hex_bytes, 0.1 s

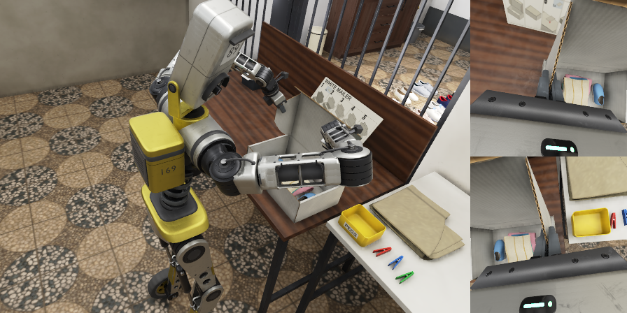R 453 767 923, 46 82 33, 58 0 -81, 3. L 269 768 1246, 52 82 23, 41 0 -91, 3. Base. Camera 1824, 5 64 76, 100 -8 0

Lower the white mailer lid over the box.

7E77CE7FE7A381B88CF5B7E78307FE85A81B788F61800800800
